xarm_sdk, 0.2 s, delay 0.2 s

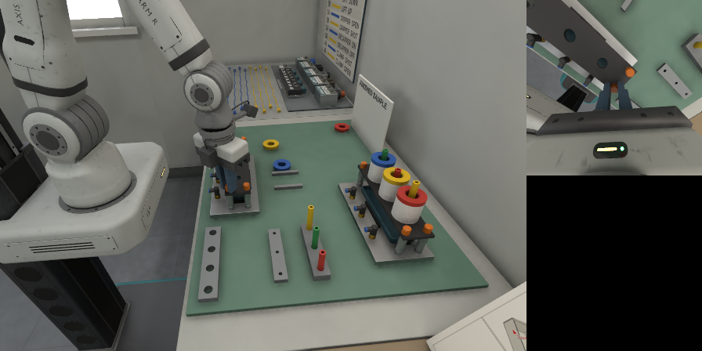R 361 -41 916, 4 4 -100, 73 -69 0, 13. Base. Camera 416 -538 1302, 4 80 -59, 100 -7 -3
arm.set_servo_cartesian([361.2, -41.1, 915.8, 179.9, -3.2, 46.5])
arm.set_gripper_position(97)
base.move(0.0, 0.0, 0.0)

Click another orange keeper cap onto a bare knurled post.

arm.set_servo_cartesian([361.0, -41.1, 901.5, 180.0, -3.1, 46.5])
arm.set_gripper_position(0)
base.move(0.1, 0.0, 0.0)
